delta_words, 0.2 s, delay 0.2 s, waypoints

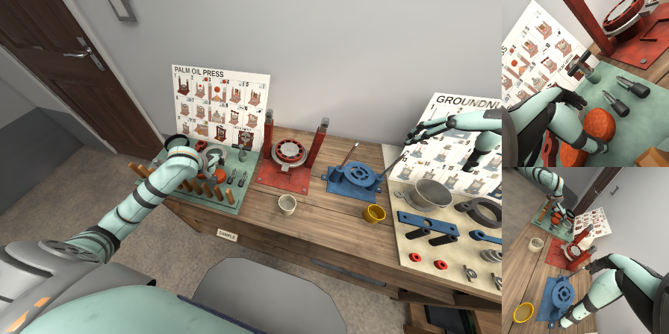R 362 276 217, 0 100 -1, -67 0 74, 81, tips 13 -10 103, 18 89 104, 3 90 105. L -152 515 348, 0 100 0, -31 0 -95, 69, tips 13 1 104, 18 -81 105, 4 -81 105. Base. Head 18 46. Camera 569, -4 81 58, 100 5 0

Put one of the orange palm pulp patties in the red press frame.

R right 0 tipaway 0t500500500i500500500 L down 25 tipaway 0 close 2t500500500i500501500m500502500 B500499500 E499500
